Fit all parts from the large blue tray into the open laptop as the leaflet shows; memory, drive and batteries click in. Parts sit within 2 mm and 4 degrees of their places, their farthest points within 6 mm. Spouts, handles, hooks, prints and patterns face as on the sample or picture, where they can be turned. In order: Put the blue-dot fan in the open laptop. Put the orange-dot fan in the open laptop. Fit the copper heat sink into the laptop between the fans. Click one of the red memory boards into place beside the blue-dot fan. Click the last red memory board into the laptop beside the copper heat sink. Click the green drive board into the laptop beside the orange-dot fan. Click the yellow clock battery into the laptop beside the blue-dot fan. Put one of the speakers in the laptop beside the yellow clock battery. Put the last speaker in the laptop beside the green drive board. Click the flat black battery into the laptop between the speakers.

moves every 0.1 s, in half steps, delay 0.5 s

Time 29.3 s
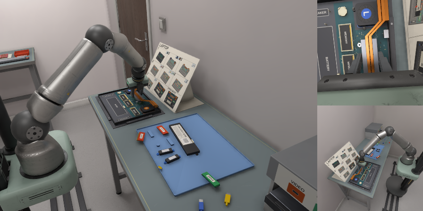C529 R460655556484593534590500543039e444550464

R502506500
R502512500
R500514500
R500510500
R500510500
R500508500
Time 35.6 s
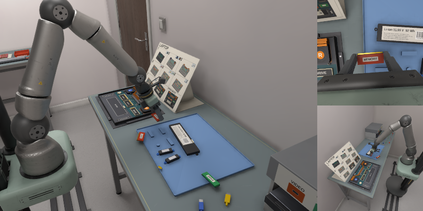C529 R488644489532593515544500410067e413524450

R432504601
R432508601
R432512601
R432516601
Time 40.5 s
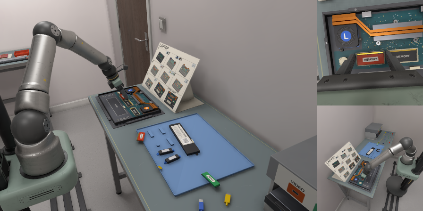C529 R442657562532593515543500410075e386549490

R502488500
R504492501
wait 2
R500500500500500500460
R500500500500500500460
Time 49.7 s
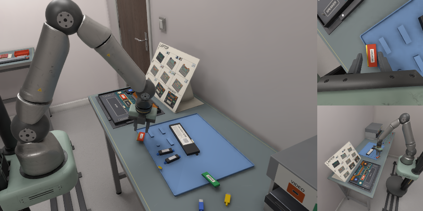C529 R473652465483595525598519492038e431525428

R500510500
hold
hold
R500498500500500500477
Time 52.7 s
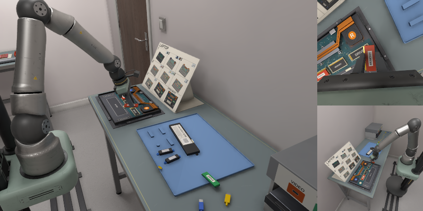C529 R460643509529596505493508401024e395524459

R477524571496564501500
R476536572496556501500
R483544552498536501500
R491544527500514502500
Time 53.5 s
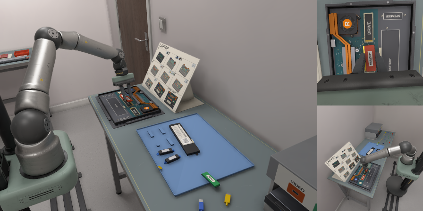C529 R450652538515594470410500455024e385558496

R500504500
R500508500
R500510500
R500510500
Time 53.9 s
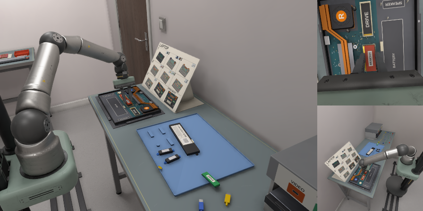C529 R450655540514595471410500457024e385560498

R500508500
hold
hold
R500502500500500502510
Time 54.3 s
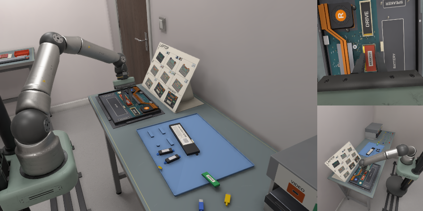C529 R450657540514595471410500457024e385561498

R500500500500500502508
hold
hold
hold
hold
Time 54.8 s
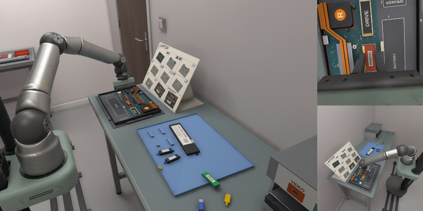C529 R450657540514595471410500457024e385561498

hold
R500494500
R500490500
R502490499
R502494499
R502498499
hold
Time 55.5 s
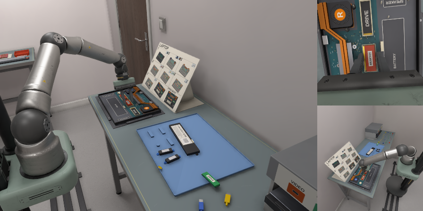C529 R450657540513595471410500457032e386561498

R500500500500500500468
hold
hold
hold
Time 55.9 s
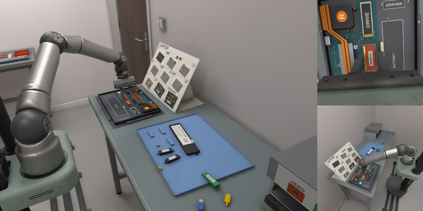C529 R450655539513595471410500457032e386560498

R500502500
R500506500
R500508500
R500508500
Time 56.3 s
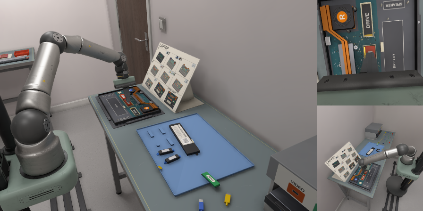C529 R450655539514595471410500457000e386560498

R500506500
hold
hold
R502514499
R503522497
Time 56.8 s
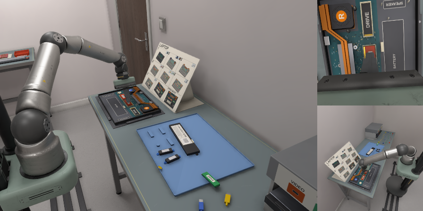C529 R450656539514595471410500457000e386561498

R503530497
R503536495
R503538495498500500500
hold
hold
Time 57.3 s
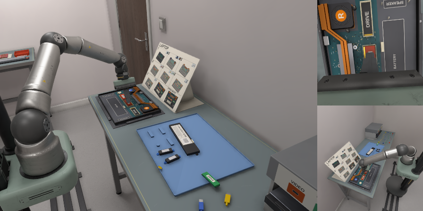C529 R450656539514595471410500457000e386561498

R503524497
R502514499
R502502499
R502494499500500500532
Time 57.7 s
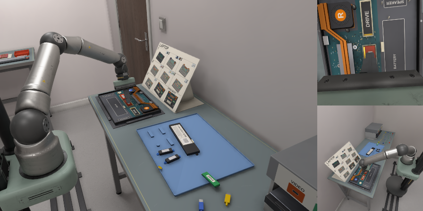C529 R450657539514595472410500457000e386561498

R502492500
R500494500
hold
hold
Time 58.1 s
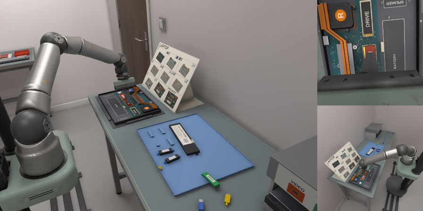C529 R450657539514595471410500457000e386561498

hold
R498506501
R495510503
R495508503
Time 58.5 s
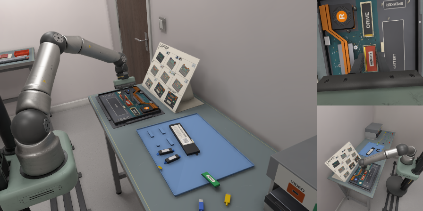C529 R451655539514595471410500457032e386560498

R498506501
R500504500
R502502500500500500483
hold
R500500500
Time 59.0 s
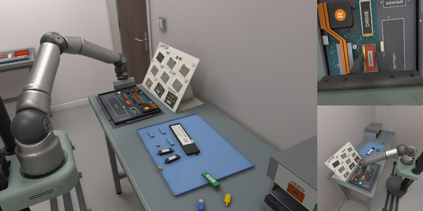C529 R450657540514595471410500457032e386561498

hold
hold
hold
R500498500
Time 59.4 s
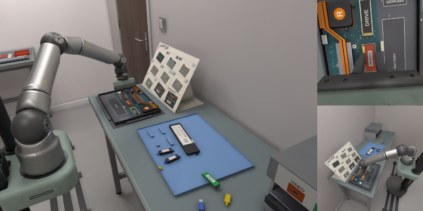C529 R450657540514595471410500457024e386561498

hold
hold
R500498500500500500510
R500500500498500500508
hold
R500502500500500500500
R500500500
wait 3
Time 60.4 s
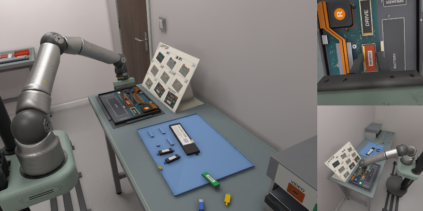C529 R450657540514594470410500457032e386562498

R501482496
R507464487
R526454461506498499500
R545456435513492499540
R557462411521486499540
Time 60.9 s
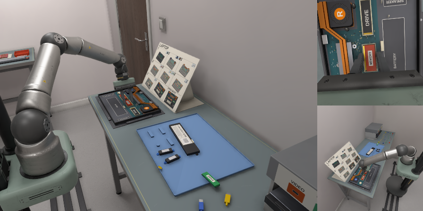C529 R450657540514595471410500457032e386562498

R563472400530478497540
R566480397534468496518
R566484397532462493500
R566488399525460490500
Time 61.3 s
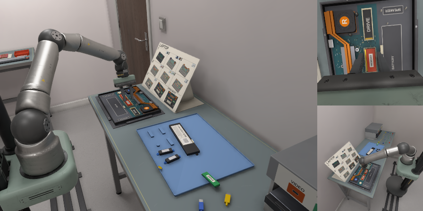C529 R452651536514595472410501456032e386556495

R565490401517458488500
R565492401507458487500
R566494397499458485500
R566496397489458487500
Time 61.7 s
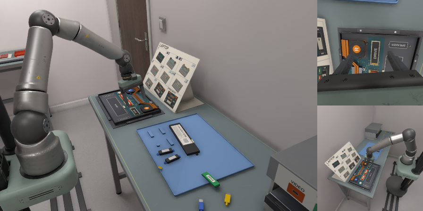C529 R466644514519598496419513443086e393535476

R569498395482460488500
R568500397480462489500
R569500395478462489500
R569502395478460490500
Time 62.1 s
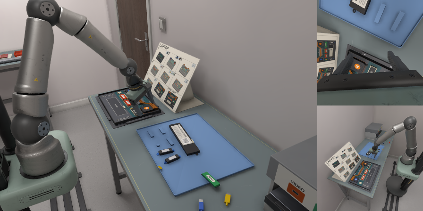C529 R482642489526595518446530421086e409522448

R569502395478460490500e541510475
R567504395476462490500e540512479
R566504397473462491500
R568508397475462492500
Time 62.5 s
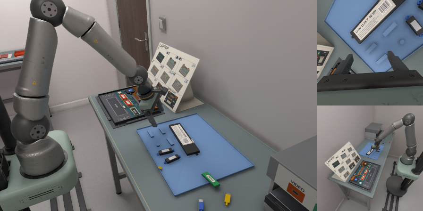C529 R496641465530594514475522406086e418522439

R566510397479462493500
R566510397485466494500
R566514397489472493500
R565520401496478493500
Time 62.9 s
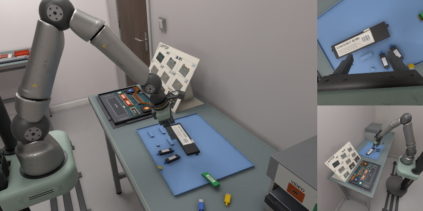C529 R511642441533594506506505400086e428524433

R559522407498484493500
R546528429
R529532456500498498500
R513522479
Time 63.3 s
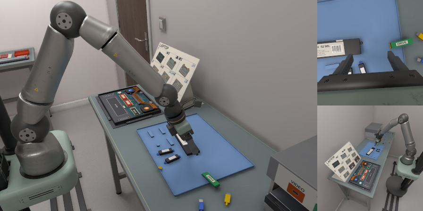C529 R524643421536593503531491405086e436528424

R504508493
hold
hold
R498516500500500502500
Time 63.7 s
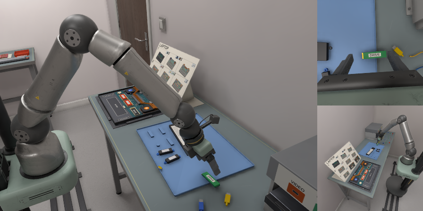C529 R537650400539592505542487410086e448536406

R498532500
R500532500498500501500
R500522500
hold
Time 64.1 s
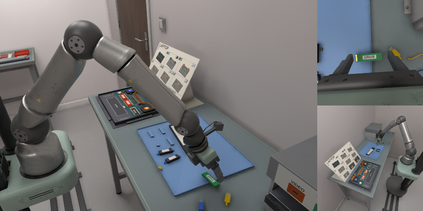C529 R538652398540592505542487410086e449537406

hold
R498500500500500500477
hold
R500500500
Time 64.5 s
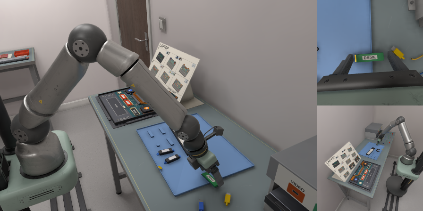C529 R538657398538592504542487410086e452540406

hold
hold
hold
R498482501
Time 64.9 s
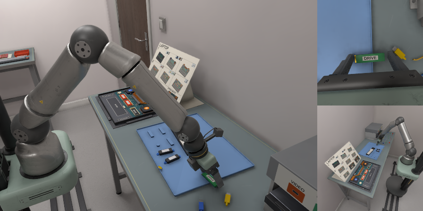C529 R538658398538592504542486410084e452540405

R494462509
R480446532
R463444559
R448450578502500500500
R441460591
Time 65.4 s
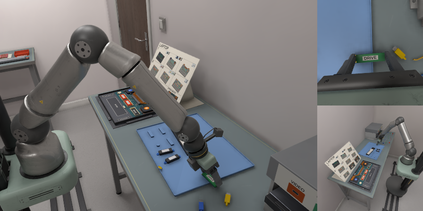C529 R538658398538592504542487410073e452540405

R438470596501500502500
R434478601503500503500
R435484599503500503500
R435488599503500503500
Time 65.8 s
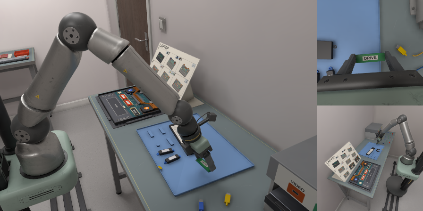C529 R532646407539592504542487410073e444533411

R434492601503500503500
R434494601503498503500
R434496601503498503500
R434498601503500503500
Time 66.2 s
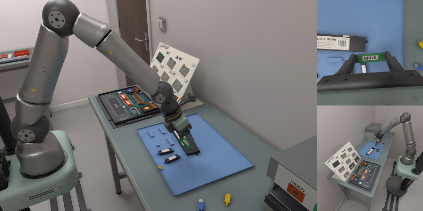C529 R518640429538592506542489410073e431525422

R435502599503500503500
R435504599503500503500
R434506601504500501500
R434510601504498501500
